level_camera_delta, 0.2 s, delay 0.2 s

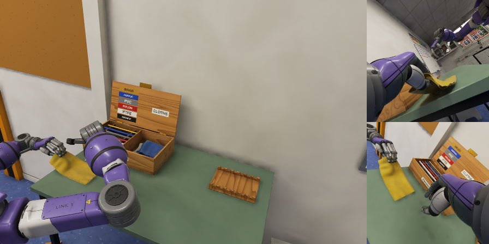R -294 625 852, -1 100 7, -8 -7 99, 26, tips 15 26 124, 21 67 125, 4 68 125, -12 67 121. L -542 732 1005, 81 52 -27, -50 86 15, 0, tips 15 -40 123, 21 -54 125, 4 -56 124, -13 -52 122. Base. Camera 787, 3 46 89, 100 -6 0

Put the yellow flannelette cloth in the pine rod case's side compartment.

R512489489498502500499t500500500i500499500 L521456484503485513500t501495498i500506498m500500500r500500500 B500500500
